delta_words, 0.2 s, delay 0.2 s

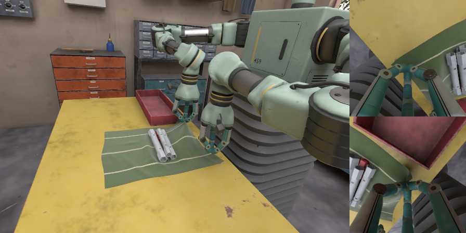R 67 325 677, 0 100 0, 93 0 36, 1, tips 0 -10 143, 7 4 142, -7 3 142. L 140 324 484, 0 100 0, -93 0 -35, 0, tips 0 7 148, 7 -4 148, -7 -4 148. Base. Camera 373, 4 42 91, 100 -8 0

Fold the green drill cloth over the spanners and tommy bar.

R left 1 up 1 close 1t500510495i488493493m512494493 L up 3 tipaway 0t500495497i493504496m506503496 B500500500
